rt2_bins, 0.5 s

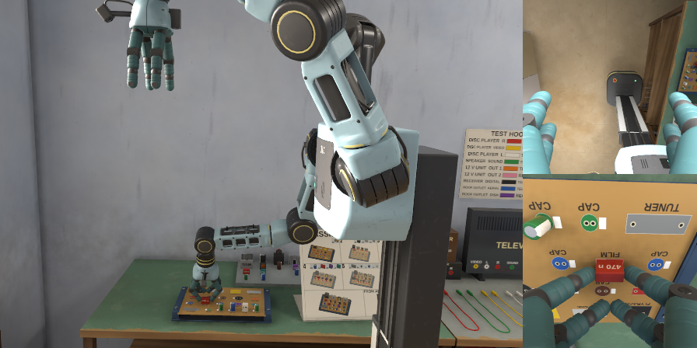R 415 -411 55, 1 -29 -96, 100 1 1, 25, tips 18 -21 129, 19 21 130, -19 8 126, -19 -7 126. L 461 181 729, 0 0 -100, 0 -100 0, 112, tips 19 66 131, 19 -66 131, -19 -66 131, -19 66 131. Base. Camera 297 959 702, -4 -99 -17, -100 3 3

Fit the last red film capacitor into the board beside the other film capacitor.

0 114 102 144 126 127 126 175 128 125 129 128 131 128 128 140 132 128 116 132 128 128 128 128 128 128 0 128 128 128 128 128 128 128 128 128 128 128 128 128 128 128
